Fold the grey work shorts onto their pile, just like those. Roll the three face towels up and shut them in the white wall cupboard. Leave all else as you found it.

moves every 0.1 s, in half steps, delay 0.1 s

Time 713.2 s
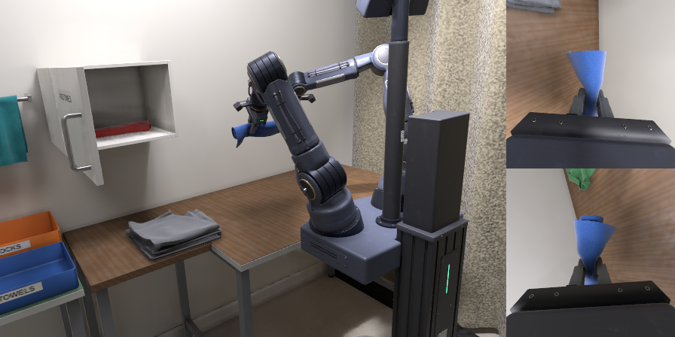C517 R521573647474572564528569433019e612515601 L489573634475573564472431567021e508516519

R481462499517506508500 L478462504519504509500
R494484500507502504500 L494484502
L502496501500500500497
hold
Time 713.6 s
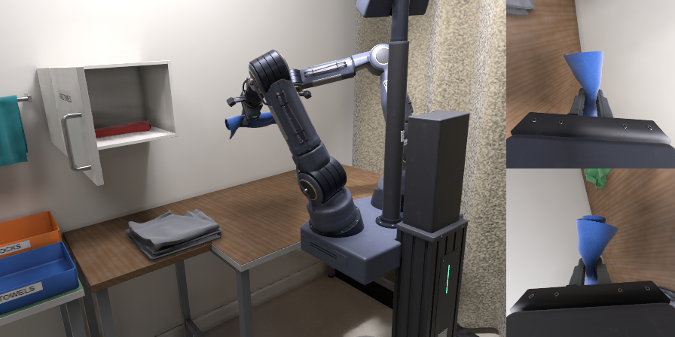C517 R517567647473564572522577440019e610514600 L485567635473564572478423560019e509515516

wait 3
R504498499
L506498498
hold
hold
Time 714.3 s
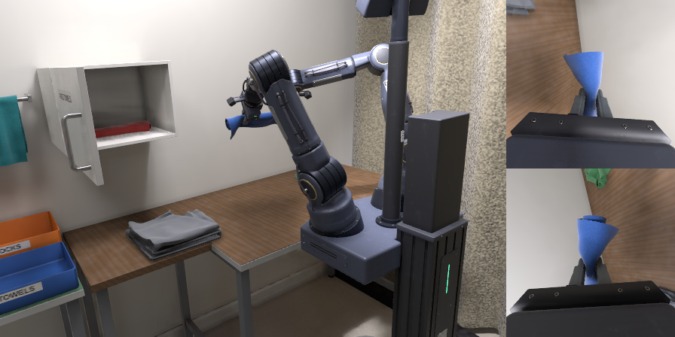C517 R517567647473564572522577440019e610514600 L486567635473564572477423560019e509515516

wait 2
R501496498
R501486498e500490508 L502488499e494490502
R501470498e500474508 L502470499e494474502
R502456499e501460504 L502454499e496460501
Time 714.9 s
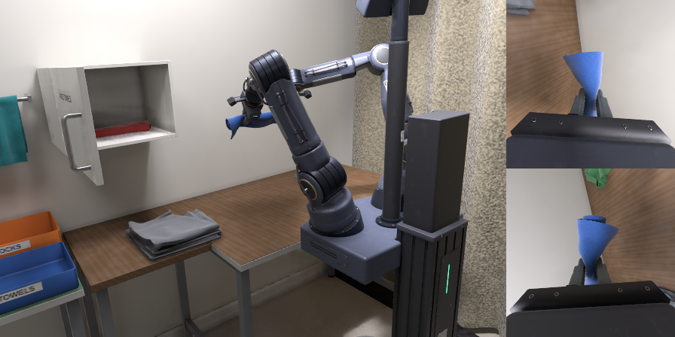C517 R517565647473564572522577440019e610512600 L486565635473564572477423560019e508513516

R502450499e500456500 L501448498e498456501
R504450499e500456500 L501450498e500456500
R504458499e500456500 L504458499e499456502
R502474499e498468501 L504474499e499468502
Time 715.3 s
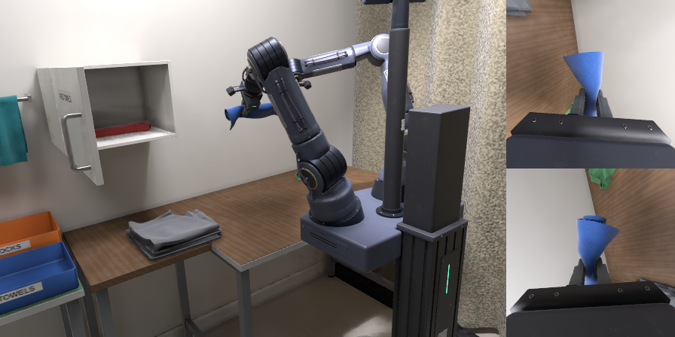C517 R517555647473564572522577440019e610503600 L485555635473564572477423560019e508504516

R502492499
hold
hold
hold
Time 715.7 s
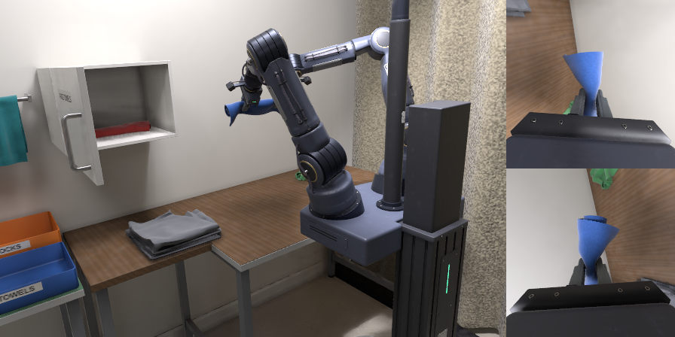C517 R517554647473564572522577440019e610501600 L485553635473564571477424560019e508502516

hold
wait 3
B500501500
B500506503
R501498498 B501516507
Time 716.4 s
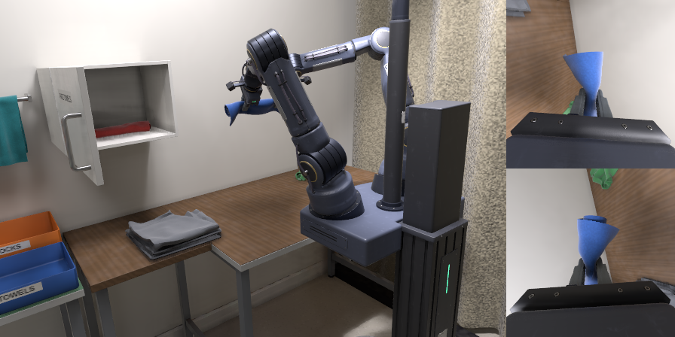C517 R517553647473564572522577440019e609501600 L485553635473564572477424560019e507502515

B502528511
R494498493502500499500 B503539515
B503549520
B503556523
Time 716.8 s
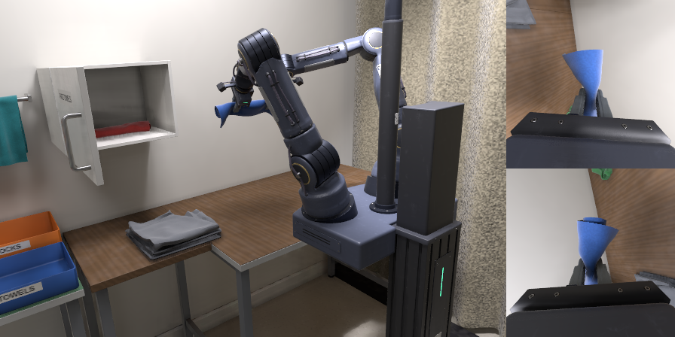C517 R502553638470564571524577441019e593501593 L471553625470564570475424560019e495502504

B503562525
B503568527
L499500496 B504570529
B504571529
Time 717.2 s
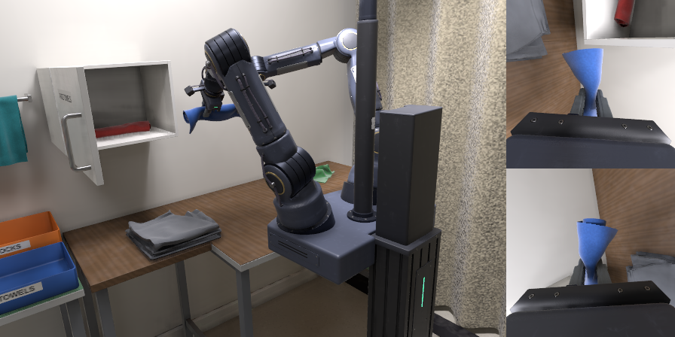C517 R472553617465564569529577443019e566501579 L442553602465564568471424557019e475502483

B504570528
B503567527
B503561525
B503552521
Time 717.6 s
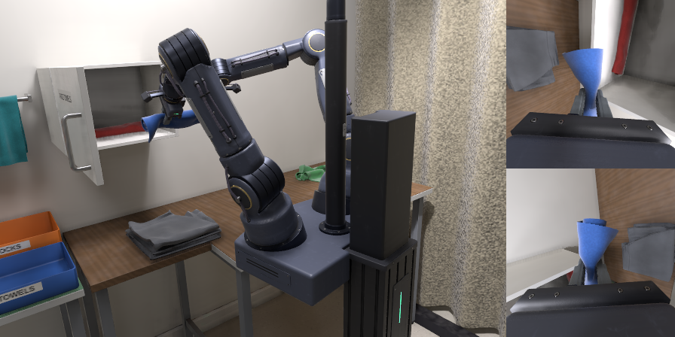C517 R441553592460564566533577445019e539501562 L412554574460564565466424555019e455502459

B503544518
B502535514
B501523510
B501512505
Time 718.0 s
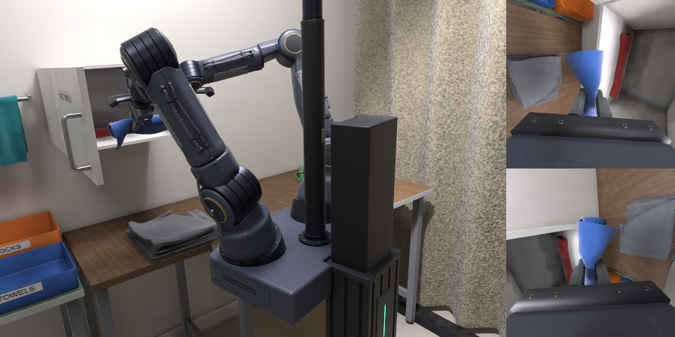C517 R424553576457564564536577447019e525501552 L396554557457564563464423553019e446502446

hold
hold
hold
hold
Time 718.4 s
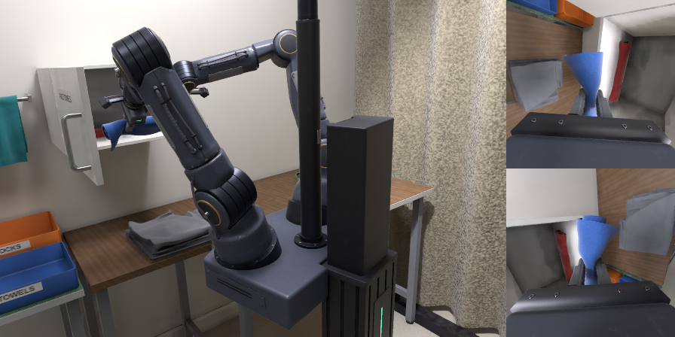C517 R423553575457564563536577447019e524501551 L395553556457564563464424553019e445502445

hold
hold
hold
hold
R489498511 L488498509
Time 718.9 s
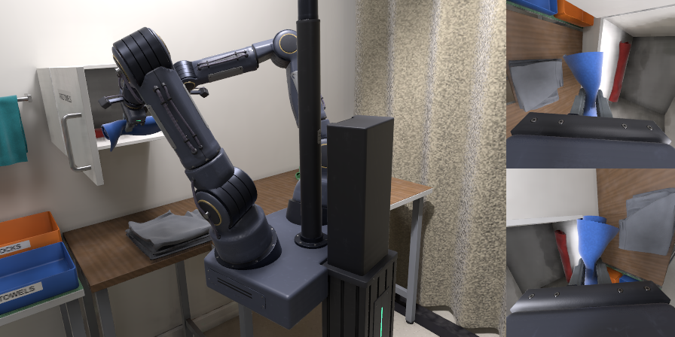C517 R422553574456564563536577447019e524501551 L394553555457564563464423553019e445502445

R473496522502500501500 L473496522502500501500
R465498530 L465496530503500503500
R467496530505500503500 L466496528505500503500
R469494529 L468494527
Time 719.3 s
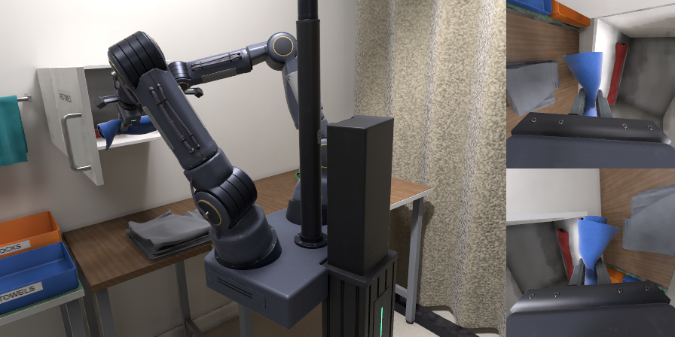C517 R416553580456563564535578448019e518503552 L388553561456563564465422552019e440504450

R468496527503498503500 L468496527502500501500
R469496529503500503500 L469498529503500503500
R469498531505500503500 L467498530505500503500
R467496532 L467496530505500503500
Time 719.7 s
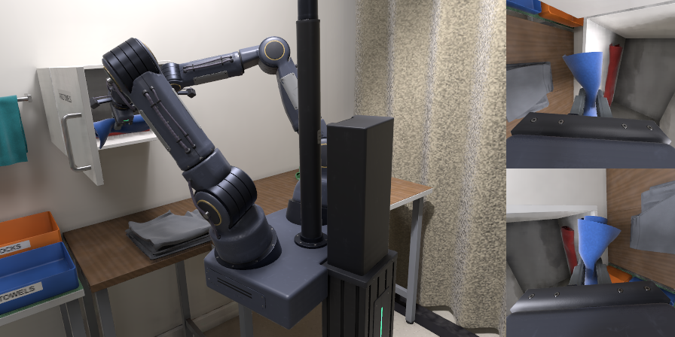C517 R408553586455560566534580450019e513506553 L380553567455561566466420550019e435507456

R467498532503498503500 L469496529
R469498531503500503500 L471496531503498503500
R471498531505500503500 L471498531
R469500531 L469498531505500503500
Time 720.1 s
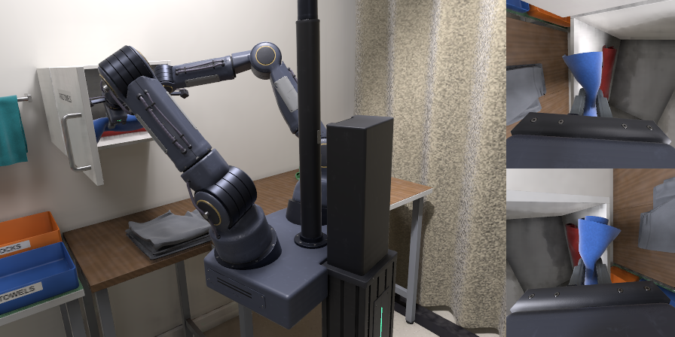C517 R401553593454558567533581452018e506510555 L373553573454559566467419549019e431510462

R469500531503498503500 L469500531505500503500
R471500531503500503500 L469500531
R475500530505500503500 L473500530503500503500
R482498519 L484498517
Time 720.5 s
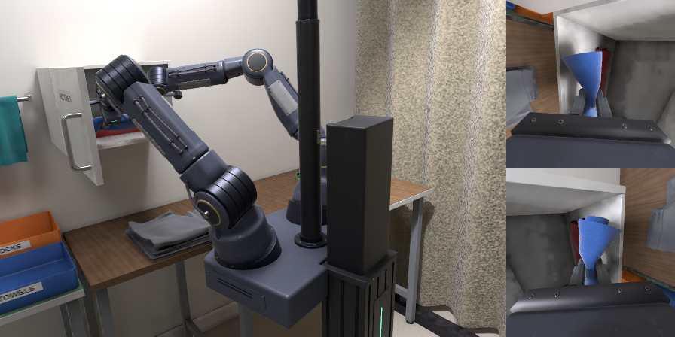C517 R395553599453557568532582453018e501514556 L366553580453557568468418547019e426515468

L495498505
hold
hold
hold
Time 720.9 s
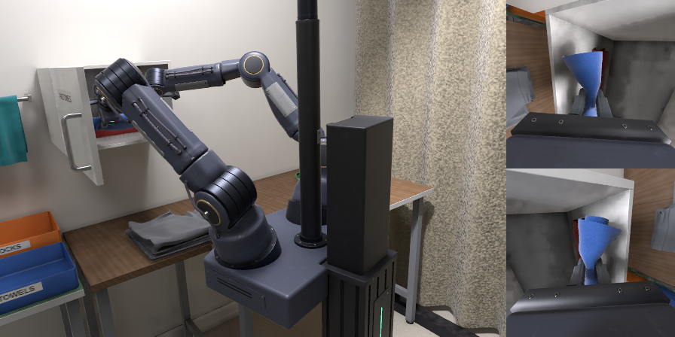C517 R393553600453556568532583454018e500515556 L366553581453556568469417546019e426515469

hold
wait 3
Le506498507
Le513492511
Le518488514
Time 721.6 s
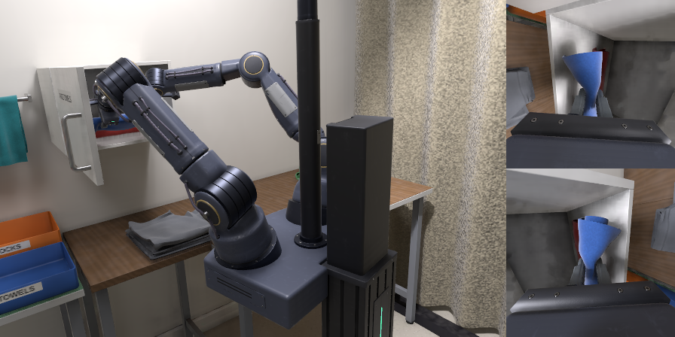C517 R393553600453556568532583454018e500515556 L365553581453556568469417546019e427514470

Le519488516
hold
hold
hold
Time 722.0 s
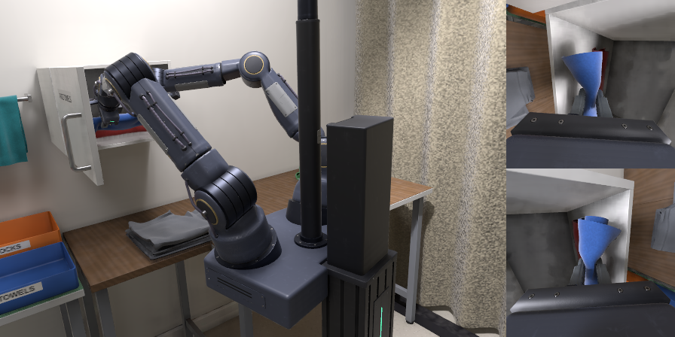C517 R393553600453556568532583454018e500515556 L365553581453556568469417546019e430513471

hold
R496500509 L496500509
R487502520 L487500520
R483504528 L483502528501498498500
R483502528 L482502526
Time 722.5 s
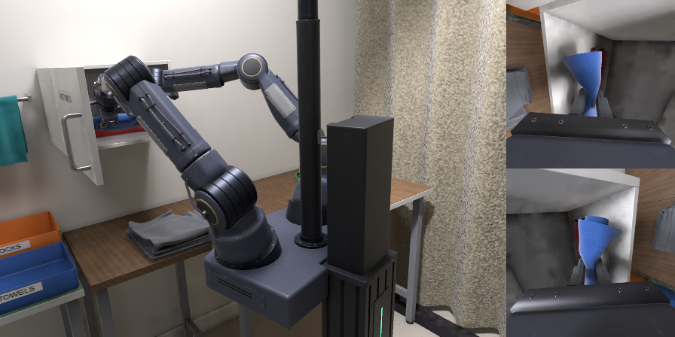C517 R391554603453556568532583454018e497518557 L363554584453556568468417546019e428515475

R484500525 L484500525
R484500525 L484500525
R484500525 L484502525
R484502525 L483502523
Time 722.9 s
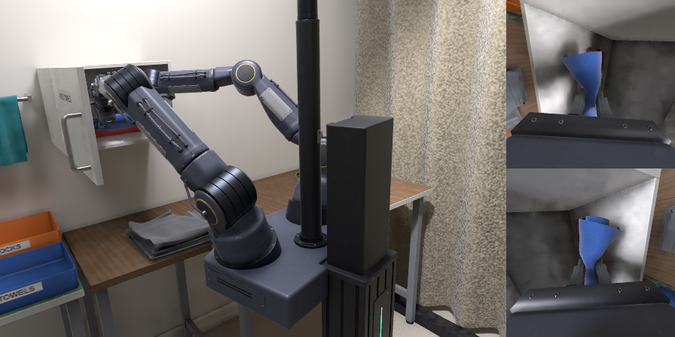C517 R387554609453556568532583454018e493522559 L359554590453556568468417546019e425520481

R492500515 L490500515
R499498504
hold
hold
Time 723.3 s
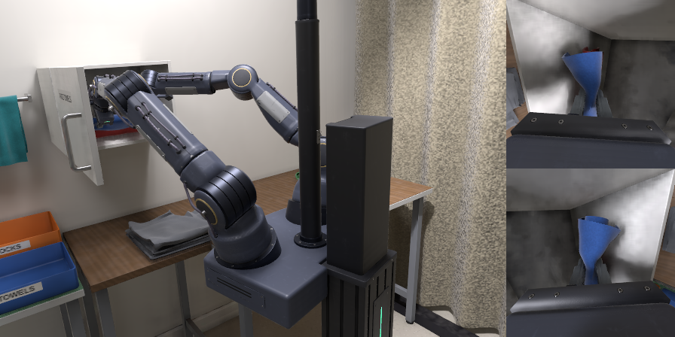C517 R385554611453556568532583454018e491524559 L357555592453556568468417546019e424522483

hold
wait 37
R496500507 L498498507
R492502517 L493500514
R489504522 L491504519
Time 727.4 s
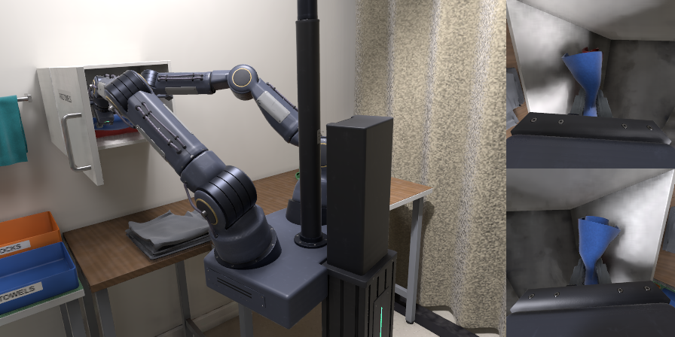C517 R384555612453556568532583454018e489526560 L357554592453556568468417546019e424524485

R491504519 L490506517
R492506515 L492504515
R493506514 L491506513
R493508514 L493506512
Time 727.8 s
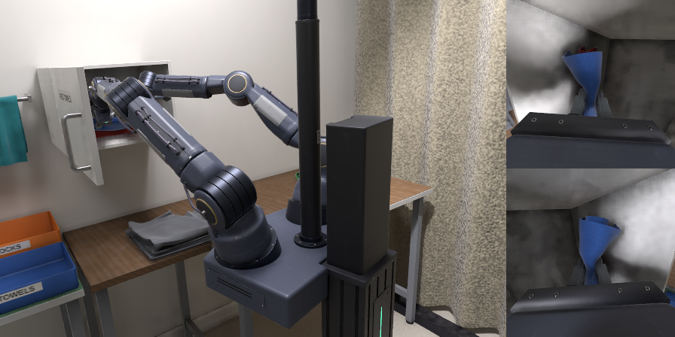C517 R382556616453556568532583454018e486530560 L354556596453556568468417546019e423528489

R493508512 L493510512
R494512510 L494510510
R494512510 L494514510
R496516509 L496514507501500502500
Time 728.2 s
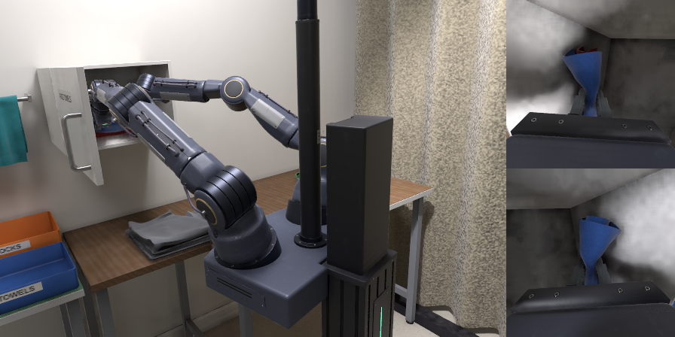C517 R380559618453556568532583454018e484534561 L352558599453556568468417546019e422531493

R498518507 L496518507
R501520502 L499518502
R503520497 L503520497
R507518494 L508518492
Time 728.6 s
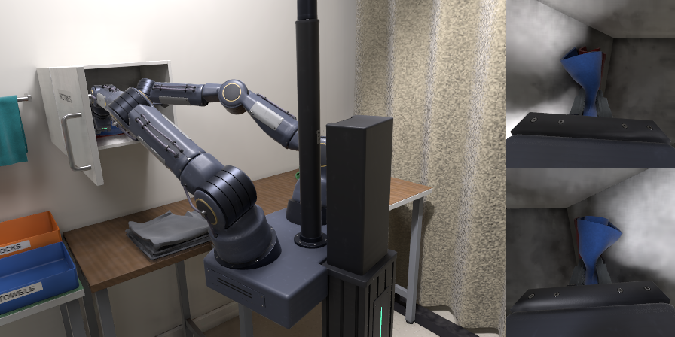C517 R379563620453556568532583454018e483535562 L351563600453556568468417546019e421533493

R510516491 L510516491
R511514489 L511514489
R513510488 L511512487
R510506491
